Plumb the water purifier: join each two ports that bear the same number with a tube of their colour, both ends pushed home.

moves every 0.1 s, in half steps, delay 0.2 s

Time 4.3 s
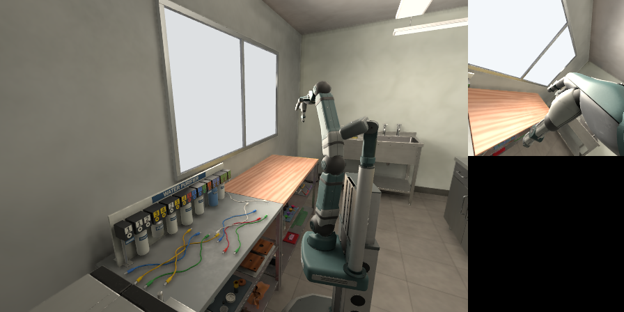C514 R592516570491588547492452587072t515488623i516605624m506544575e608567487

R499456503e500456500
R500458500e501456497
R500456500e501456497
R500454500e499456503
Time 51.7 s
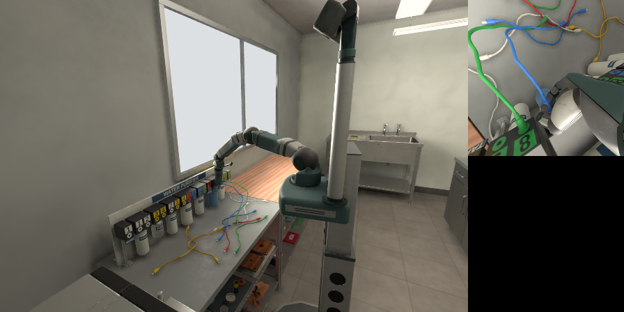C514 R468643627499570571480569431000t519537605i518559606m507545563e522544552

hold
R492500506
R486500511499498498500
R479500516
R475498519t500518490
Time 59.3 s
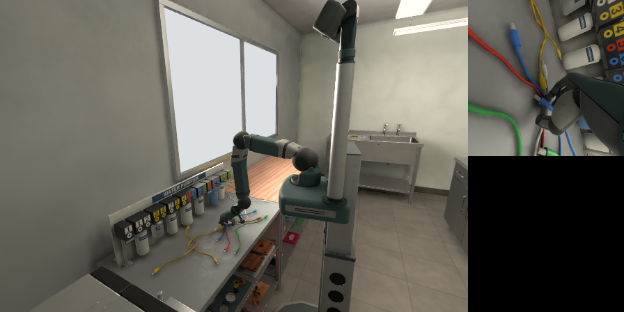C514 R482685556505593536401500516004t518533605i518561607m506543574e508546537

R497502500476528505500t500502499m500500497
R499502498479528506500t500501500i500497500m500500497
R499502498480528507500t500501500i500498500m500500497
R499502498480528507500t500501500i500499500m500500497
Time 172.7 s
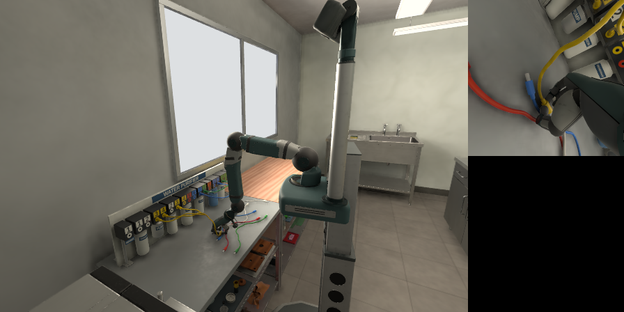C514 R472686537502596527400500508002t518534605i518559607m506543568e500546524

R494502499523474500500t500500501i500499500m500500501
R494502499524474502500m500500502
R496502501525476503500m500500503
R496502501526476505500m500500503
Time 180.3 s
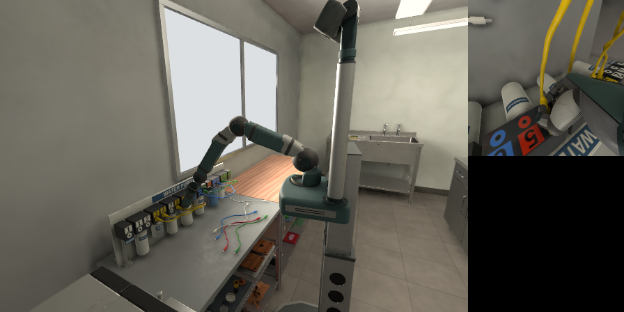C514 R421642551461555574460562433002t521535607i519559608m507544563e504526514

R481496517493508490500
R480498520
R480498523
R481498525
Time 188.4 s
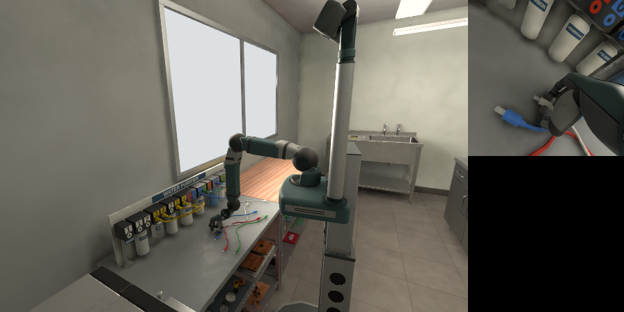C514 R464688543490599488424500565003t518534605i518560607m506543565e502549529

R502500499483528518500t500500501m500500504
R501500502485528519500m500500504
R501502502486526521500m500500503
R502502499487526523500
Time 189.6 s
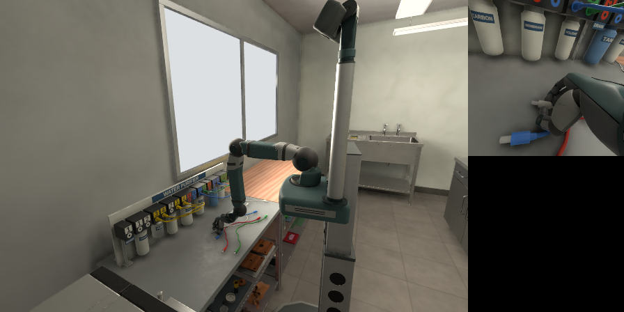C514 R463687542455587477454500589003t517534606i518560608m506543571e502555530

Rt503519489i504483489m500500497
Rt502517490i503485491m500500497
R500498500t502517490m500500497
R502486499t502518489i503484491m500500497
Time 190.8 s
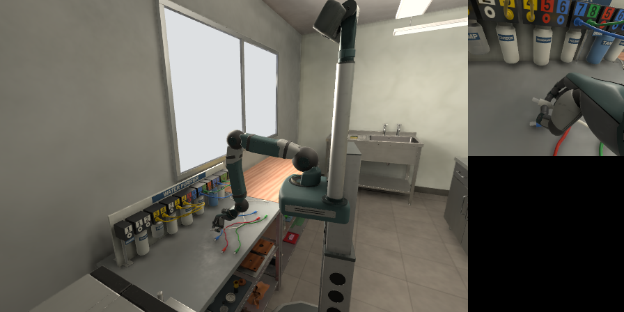C514 R465674523454582465453511588001t518536606i518558607m507545563e500542519

R472480395463512498500
R465480398463514498500
R461480404464516495500
R456478410467518493500
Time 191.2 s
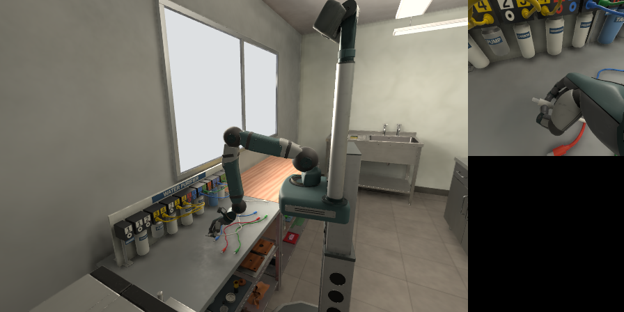C514 R460669501451572450460533586001t518536606i518558607m507545563e497536504

R454476417468520492500
R451472419469522489500
R445470421469524489500
R438468422471524489500
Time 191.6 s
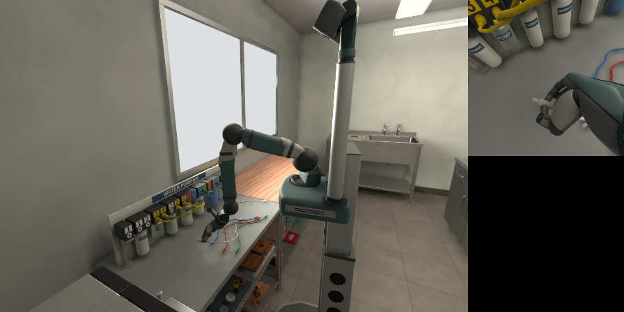C514 R450664484448562441474554580001t518536606i518558607m507545563e498530491

R432464424473524488500
R425460429475526487500
R420456435477528487500
R420458448480528487500
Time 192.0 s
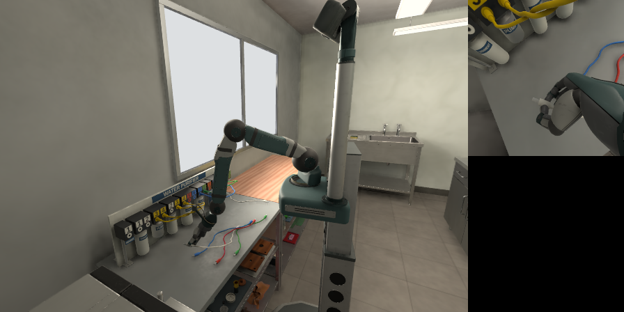C514 R436657468442555440493570571001t518536606i518558607m507545563e500526481

R421458460480530487500
R421458472483532488500
R417458480484534489500
R409456489484534489500
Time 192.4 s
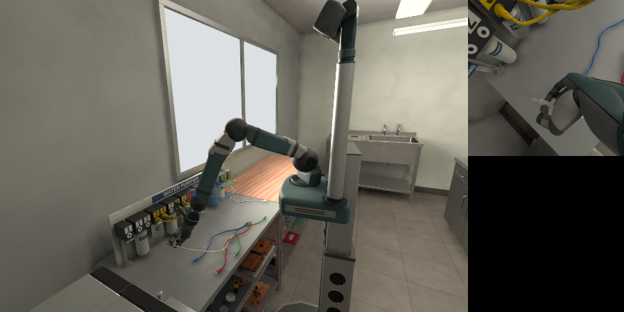C514 R422649460435553445512578561001t518536606i518558607m507545563e501525477

R401458495487532490500
R396468509490530493500
R396484522491528494500
R409502529495522496500
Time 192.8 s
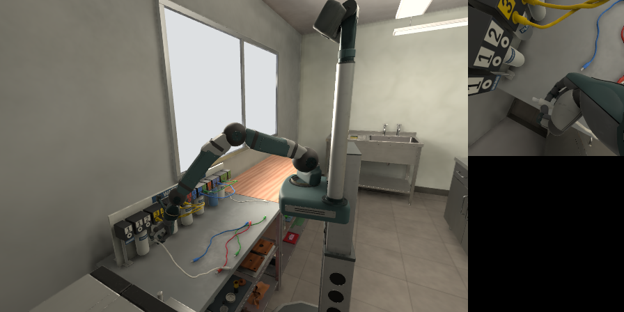C514 R399640459427553457532582547001t518536606i518558607m507545563e498533476

R424514528496514498500
R445518524498508501500
R465514517
R482506509
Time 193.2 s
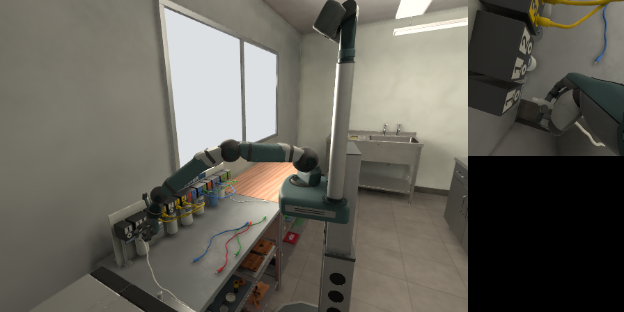C514 R384642465424554464540583540001t518536606i518558607m507545563e493551479

hold
hold
R500498500
hold
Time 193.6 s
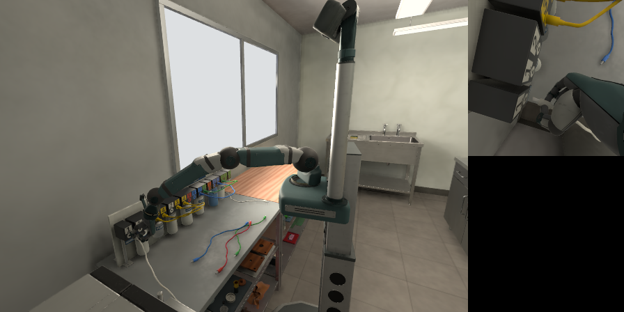C514 R381643466423553464539583540001t518536606i518558607m507545563e492555479

hold
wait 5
R496500501501498502500
R491500502502496503500
R488502501502494503500
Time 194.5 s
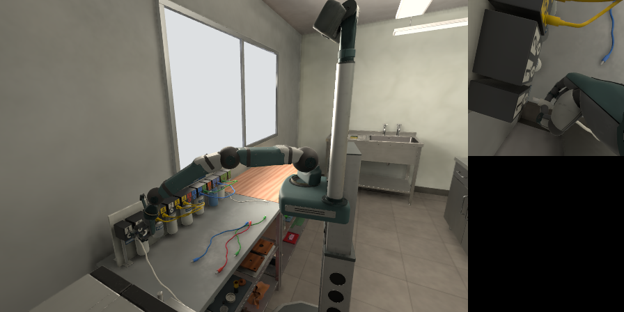C514 R381643466423553464539583540001t518536606i518558607m507545563e492555479

R487502503502496503500
R488500504501498502500
R489500506
R490500507
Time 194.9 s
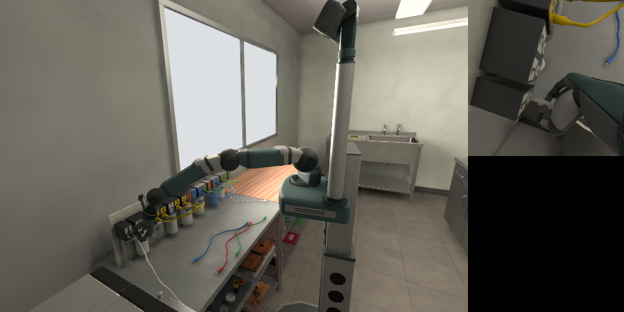C514 R379643466423552462535583543001t518536606i518558607m507545563e492559480

R492500506t502519487i504482488
hold
hold
R498500501
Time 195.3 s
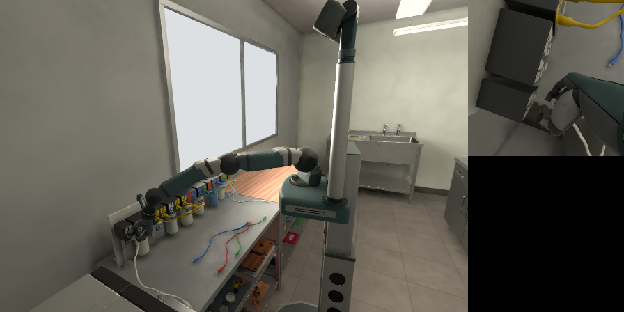C514 R377643467423552463535583543001t518536606i518558607m507545563e492563480

hold
hold
hold
hold
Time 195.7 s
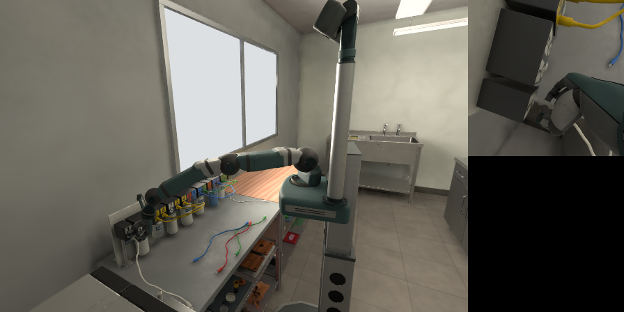C514 R377643467423552463535583543001t518536606i518558607m507545563e492563480

hold
hold
R497500502
R495498504
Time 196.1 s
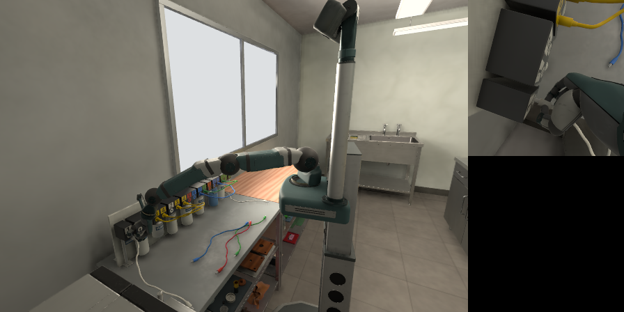C514 R377643467423552463535583543001t518536606i518558607m507545563e492563480

R496498505496506505500
R496496505494510512500
R498496507491514514500
R496494508493512513500
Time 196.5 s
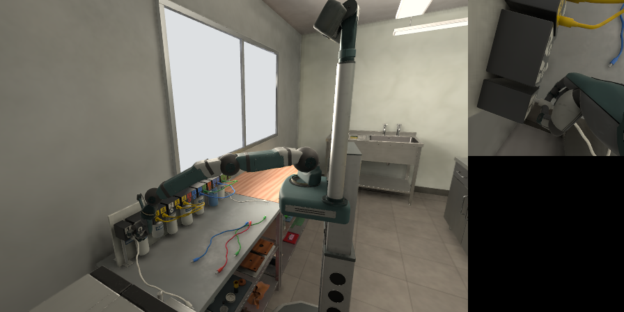C514 R377643468422551463535584542001t517536606i518558607m507545563e492562480

R492494509
R487494510
R486496508500502500500
R484496509
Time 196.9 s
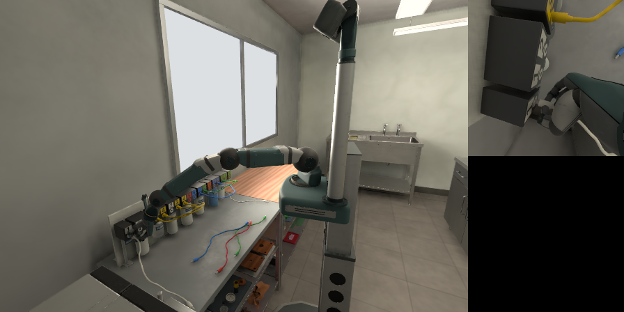C514 R376643469416543467531588536001t516536606i518559607m507545563e492557480

R481494512
R481494512
R497502502500500500500
hold
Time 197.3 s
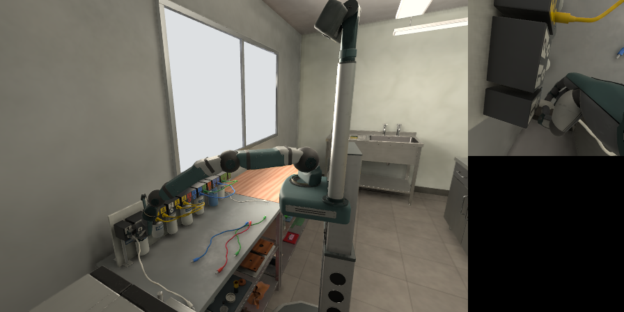C514 R375643469416543468532588536000t514537605i518559607m507545563e492561481

hold
hold
R498500504
R497500502
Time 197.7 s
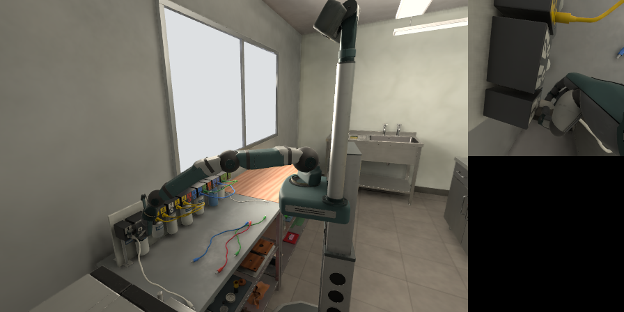C514 R375643469416543468532588536001t515536605i519558606m507545563e492560481

hold
R497500502496506501500i504483490
R492500503491516505500
R490502503486522505500
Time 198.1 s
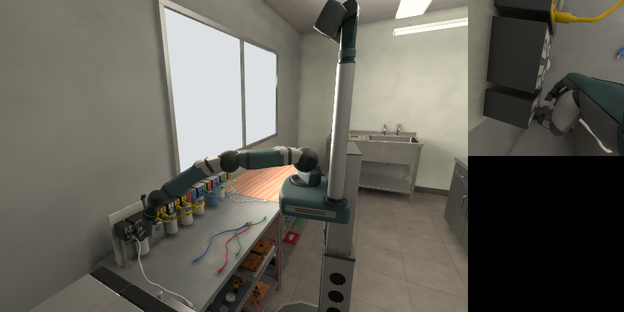C514 R375643469416543468532588535001t515536605i519558606m507545563e492560481

R486502505486522505500
R482502506490516503500
R477502510
R474500512498504501500t507520488i504482490
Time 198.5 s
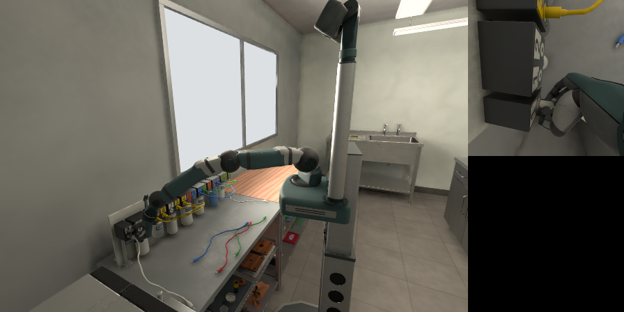C514 R375643469411539476533591524001t513536605i519558606m507546562e492560480

R473498511
R473498508
R474496505
R477496503
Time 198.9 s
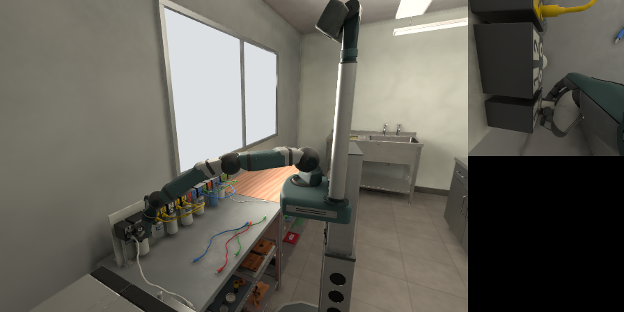C514 R374643470411539477534591522000t511537604i519558606m507546561e492563480

R482498503
R486500505
R491502505
R497502502500500503500
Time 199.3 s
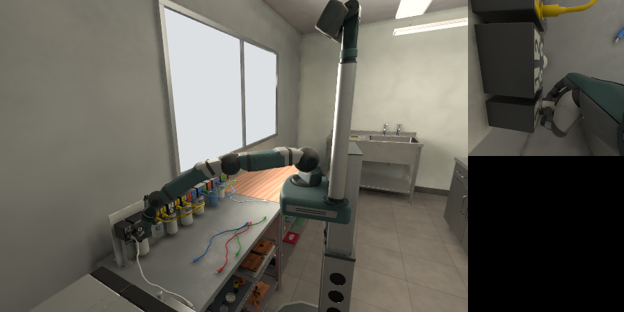C514 R374643470410538477534592522000t511537604i519558606m507546561e492561480

R502504499
R502504499
hold
hold
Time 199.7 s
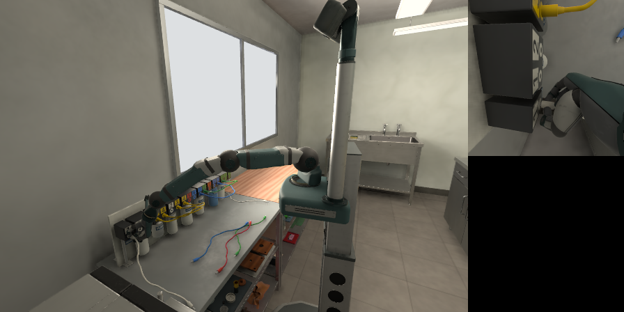C514 R374643470410537477532592522000t512536605i519557607m507546562e492558480

R502502499t507518489i504484490
Rt503509496i501492496
R502502499t500499500i500500501
R503502498t500497500i500502500
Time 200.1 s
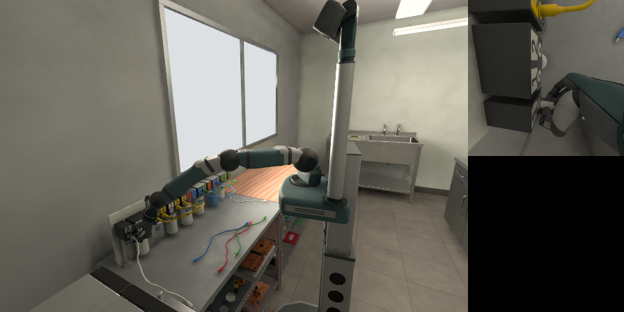C514 R374643470410537477532592522001t513536605i519557607m507545562e492558480

R506504495501496504500t499496500i499504499
R513504490505490509500t499496501i499504499
R517502492506488511500t499497500
R517500492506488511500
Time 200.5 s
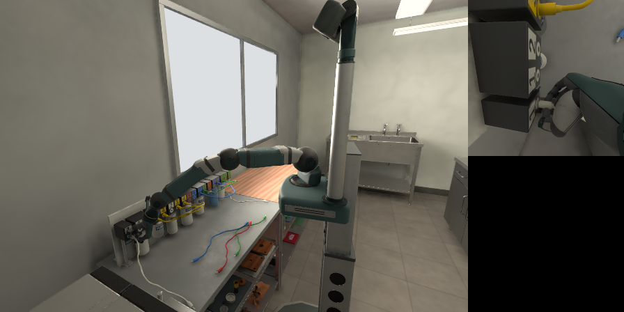C514 R376643468410535475529593524007t512531606i518561607m507545563e492555480

R517500492506488511500t503499500i500501501m500499505
R515500493506490511500t505500501i500501501m500498507
R510500497503494508500m500498507
Rt503500500i500501500m500500506
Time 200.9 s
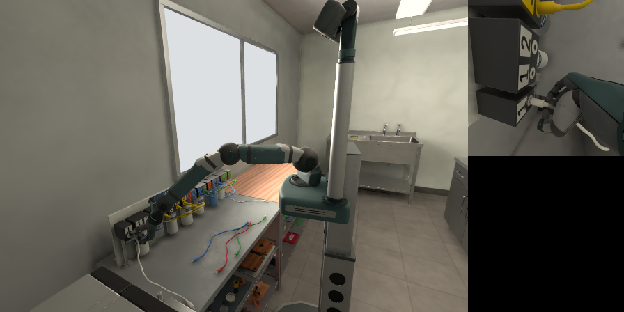C514 R379643466410529469520593530009t514530606i518563607m507544567e493550479

Rm500500505
hold
Rt501505500i500495500
R502496499i500495500
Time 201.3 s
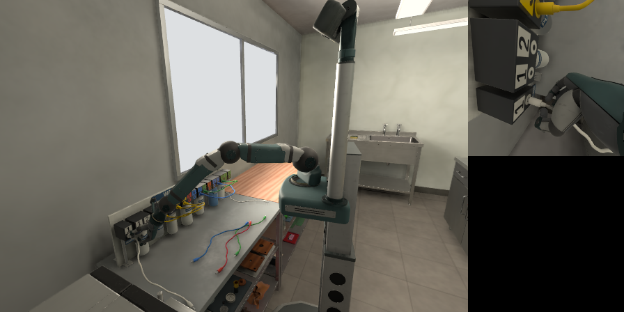C514 R379643466410528468518593531009t517530606i518564607m507543574e493549479

R503494498
Ri501495500
R502498499t500501500i501495500
Rt500501500
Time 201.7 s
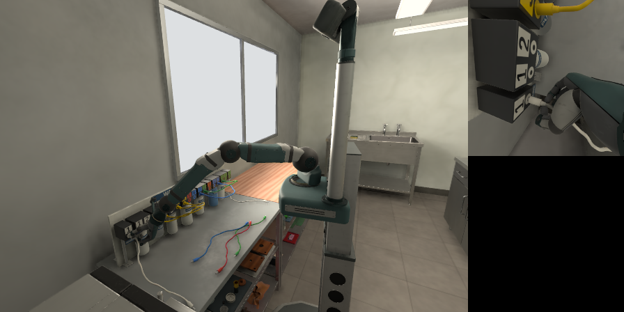C514 R380642466410528468518593530001t518535606i518559608m507543574e493548479

Rt500502500i500501500
Rt500503500
R498498501t500503500
R492500506t500503500
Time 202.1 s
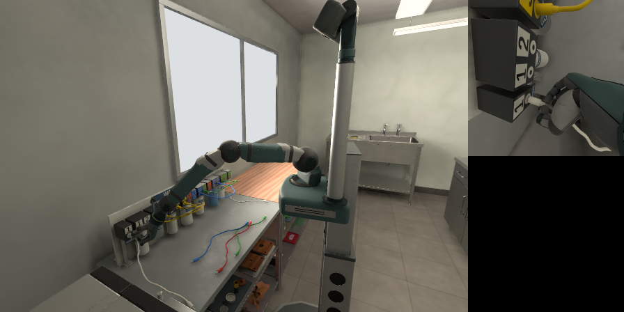C514 R380642466410528468518594530000t518536606i519557608m507543574e493548479

R485500509502500499500t500504500
R481500512t500502498i500496498
R477498513t502510494i502488494m500500498
R474496509t505516490i504481488m500500497
